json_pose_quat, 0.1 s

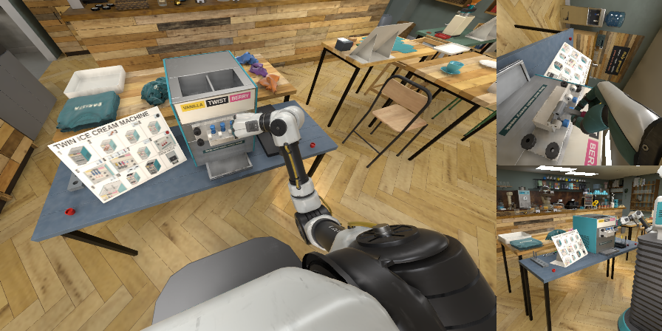R 551 -161 1028, 84 9 -54, -9 100 3, 1, tips 16 35 124, 17 56 126, 7 45 62, -10 43 56, -22 42 51. Base. Head -20 52. Camera 77 -30 1450, 56 -21 -80, -34 -94 1
{"arm": {"position": [0.551, -0.161, 1.028], "rotation": [0.479, -0.031, 0.877, 0.034], "gripper": 0.001, "thumb": [0.016, 0.035, 0.124], "index": [0.017, 0.056, 0.126], "middle": [0.007, 0.045, 0.062], "ring": [-0.010, 0.043, 0.056], "little": [-0.022, 0.042, 0.051]}, "base": [0.000, 0.000, 0.000], "head": [-0.349, 0.902]}

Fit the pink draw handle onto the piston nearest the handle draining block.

{"arm": {"position": [0.559, -0.161, 1.028], "rotation": [0.479, -0.031, 0.876, 0.035], "thumb": [0.018, 0.048, 0.120], "index": [0.019, 0.041, 0.120], "middle": [0.007, 0.045, 0.063], "little": [-0.021, 0.041, 0.051]}}
